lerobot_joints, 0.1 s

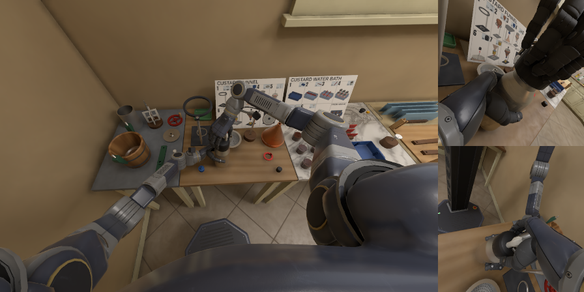R joints 33 69 -84 66 105 -87 -93, 478 -119 209, 1 0 -100, -54 84 0, 61, tips 16 11 125, 21 87 125, 3 86 125, -12 80 122, -27 81 109. L joints 10 32 -62 41 129 -44 -38, 469 -129 97, -41 -85 -33, -90 43 0, 71, tips 15 -8 124, 21 -98 126, 4 -90 125, -13 -92 122, -28 -94 107. Torso joints 720. Base. Head -13 57. Camera 103 -16 768, 53 -12 -84, -22 -98 0
{"right_j1.pos": 33.3, "right_j2.pos": 68.8, "right_j3.pos": -84.3, "right_j4.pos": 65.5, "right_j5.pos": 105.2, "right_j6.pos": -87.2, "right_j7.pos": -93.2, "right_grip.pos": 64, "right_thumb_x.pos": 15.8, "right_thumb_y.pos": 10.5, "right_thumb_z.pos": 124.5, "right_index_x.pos": 20.7, "right_index_y.pos": 87.0, "right_index_z.pos": 125.3, "right_middle_x.pos": 3.1, "right_middle_y.pos": 86.5, "right_middle_z.pos": 125.0, "right_ring_x.pos": -12.5, "right_ring_y.pos": 79.8, "right_ring_z.pos": 121.9, "right_little_x.pos": -27.4, "right_little_y.pos": 80.7, "right_little_z.pos": 109.4, "left_j1.pos": 9.7, "left_j2.pos": 31.8, "left_j3.pos": -61.7, "left_j4.pos": 41.2, "left_j5.pos": 129.2, "left_j6.pos": -43.9, "left_j7.pos": -37.5, "left_grip.pos": 73, "left_thumb_x.pos": 15.4, "left_thumb_y.pos": -8.3, "left_thumb_z.pos": 124.1, "left_index_x.pos": 20.7, "left_index_y.pos": -98.1, "left_index_z.pos": 126.1, "left_middle_x.pos": 3.8, "left_middle_y.pos": -89.6, "left_middle_z.pos": 125.4, "left_ring_x.pos": -12.8, "left_ring_y.pos": -92.4, "left_ring_z.pos": 121.8, "left_little_x.pos": -27.6, "left_little_y.pos": -94.2, "left_little_z.pos": 107.0, "t1.pos": 720.2, "forward.pos": 0.0, "left.pos": 0.0, "turn_left.pos": 0.0, "pan.pos": -12.7, "tilt.pos": 56.8}

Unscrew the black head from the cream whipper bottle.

{"right_j1.pos": 24.1, "right_j2.pos": 71.7, "right_j3.pos": -85.6, "right_j4.pos": 56.1, "right_j5.pos": 106.0, "right_j6.pos": -98.0, "right_j7.pos": -112.5, "right_grip.pos": 49, "right_thumb_x.pos": 15.8, "right_thumb_y.pos": 34.5, "right_thumb_z.pos": 120.5, "right_index_x.pos": 20.7, "right_index_y.pos": 73.0, "right_index_z.pos": 124.3, "right_middle_x.pos": 4.1, "right_middle_y.pos": 77.5, "right_middle_z.pos": 124.0, "right_ring_x.pos": -12.3, "right_ring_y.pos": 79.2, "right_ring_z.pos": 121.9, "right_little_x.pos": -27.0, "right_little_y.pos": 80.9, "right_little_z.pos": 109.4, "left_j1.pos": 9.8, "left_j2.pos": 32.0, "left_j3.pos": -62.1, "left_j4.pos": 41.4, "left_j5.pos": 128.8, "left_j6.pos": -43.6, "left_j7.pos": -37.0, "left_grip.pos": 58, "left_thumb_x.pos": 19.2, "left_thumb_y.pos": -62.7, "left_thumb_z.pos": 107.0, "left_index_x.pos": 21.7, "left_index_y.pos": -79.4, "left_index_z.pos": 129.2, "left_middle_x.pos": 3.9, "left_middle_y.pos": -72.8, "left_middle_z.pos": 122.9, "left_ring_x.pos": -11.7, "left_ring_y.pos": -81.8, "left_ring_z.pos": 121.8, "left_little_x.pos": -27.6, "left_little_y.pos": -94.4, "left_little_z.pos": 107.0, "t1.pos": 720.1, "forward.pos": -0.1, "left.pos": 0.1, "turn_left.pos": 0.0, "pan.pos": -12.7, "tilt.pos": 56.6}
